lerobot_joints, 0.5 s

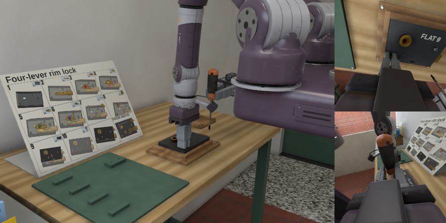R joints 32 68 7 119 -109 -79 -15, 339 -118 178, 18 98 -11, 98 -17 3, 28. L joints -30 49 23 101 0 7 30, 363 13 41, 0 0 -100, 0 -100 0, 8. Torso joints 833. Base. Camera -158 789 424, 58 -76 -29, -79 -61 1
{"right_j1.pos": 31.5, "right_j2.pos": 67.9, "right_j3.pos": 7.1, "right_j4.pos": 118.5, "right_j5.pos": -109.4, "right_j6.pos": -78.9, "right_j7.pos": -14.8, "right_grip.pos": 30, "left_j1.pos": -30.0, "left_j2.pos": 48.6, "left_j3.pos": 23.2, "left_j4.pos": 101.3, "left_j5.pos": -0.2, "left_j6.pos": 6.6, "left_j7.pos": 29.9, "left_grip.pos": 9, "t1.pos": 833.2, "forward.pos": 0.0, "left.pos": 0.0, "turn_left.pos": 0.0}

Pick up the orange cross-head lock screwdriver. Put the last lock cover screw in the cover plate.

{"right_j1.pos": 31.6, "right_j2.pos": 67.9, "right_j3.pos": 7.1, "right_j4.pos": 118.5, "right_j5.pos": -109.4, "right_j6.pos": -78.9, "right_j7.pos": -14.8, "right_grip.pos": 0, "left_j1.pos": -30.1, "left_j2.pos": 48.8, "left_j3.pos": 23.1, "left_j4.pos": 101.2, "left_j5.pos": -0.3, "left_j6.pos": 6.8, "left_j7.pos": 30.1, "left_grip.pos": 24, "t1.pos": 833.3, "forward.pos": -0.2, "left.pos": 0.1, "turn_left.pos": 0.0}
